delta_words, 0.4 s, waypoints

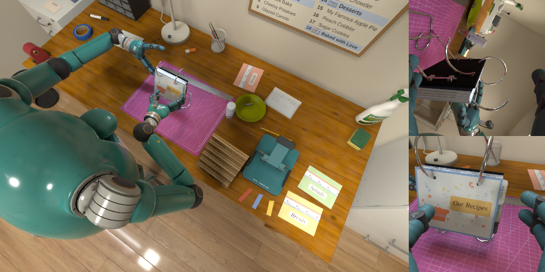R -164 755 470, 28 36 89, 96 -6 -28, 100, tips 0 -59 146, 12 58 147, -12 58 146. L -231 774 668, 86 22 -46, 36 -90 25, 126, tips 0 75 146, 12 -74 147, -12 -74 147. Base. Camera 948, -1 94 35, 100 1 0

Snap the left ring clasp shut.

R left 49 down 14 away 20 tipaway 13 cw 15 tipright 3t500500500i500501500m500500500 L left 1 up 1 tipaway 0t500500500i500500500m500501500 B500500500
